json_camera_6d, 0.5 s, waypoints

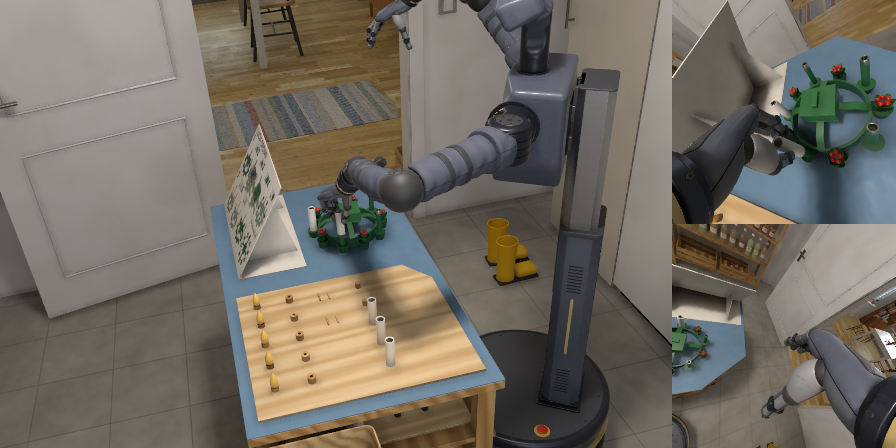R 157 -523 2056, 8 84 54, -93 -14 35, 96, tips 15 -12 123, 21 106 124, 4 106 125, -13 107 122, -28 104 102. L 11 -18 1971, 8 84 54, 67 36 -65, 14, tips 14 -32 124, 24 -60 125, 6 -61 126, -10 -43 56, -22 -42 51. Base. Camera 1161, -8 -84 -54
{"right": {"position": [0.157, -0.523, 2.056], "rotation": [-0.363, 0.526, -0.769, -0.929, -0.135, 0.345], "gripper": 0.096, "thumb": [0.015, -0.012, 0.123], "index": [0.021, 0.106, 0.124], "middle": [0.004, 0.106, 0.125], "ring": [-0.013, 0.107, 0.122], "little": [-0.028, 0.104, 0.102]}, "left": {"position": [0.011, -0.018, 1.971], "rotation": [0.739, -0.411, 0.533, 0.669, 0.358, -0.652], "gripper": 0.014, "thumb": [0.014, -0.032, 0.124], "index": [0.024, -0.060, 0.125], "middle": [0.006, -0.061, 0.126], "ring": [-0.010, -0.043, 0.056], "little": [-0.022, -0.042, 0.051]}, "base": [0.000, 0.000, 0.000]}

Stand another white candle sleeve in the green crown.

{"right": {"position": [0.156, -0.523, 2.056], "rotation": [-0.363, 0.526, -0.769, -0.929, -0.135, 0.345], "gripper": 0.096, "thumb": [0.015, -0.012, 0.123], "index": [0.021, 0.106, 0.124], "middle": [0.004, 0.106, 0.125], "ring": [-0.013, 0.107, 0.122], "little": [-0.028, 0.104, 0.102]}, "left": {"position": [0.013, 0.014, 1.992], "rotation": [0.740, -0.410, 0.533, 0.669, 0.360, -0.651], "gripper": 0.000, "thumb": [0.015, -0.038, 0.122], "index": [0.023, -0.057, 0.124], "middle": [0.006, -0.057, 0.124], "ring": [-0.010, -0.043, 0.056], "little": [-0.021, -0.041, 0.051]}, "base": [0.000, 0.000, 0.000]}
